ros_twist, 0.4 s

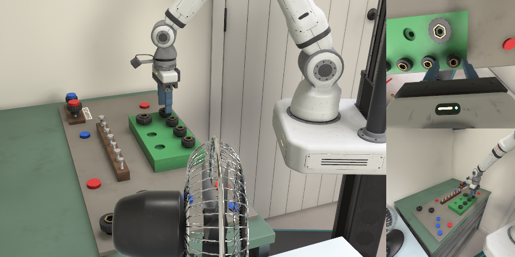R 522 -1 95, 1 0 -100, 37 -93 0, 57. Camera 423 1285 658, 1 -89 -45, -100 -1 1

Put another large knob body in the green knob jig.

twist: {linear: {x: 0.010, y: 0.205, z: 0.027}, angular: {x: 0.02, y: 0.00, z: -0.05}}
gripper: {position: 0.062}
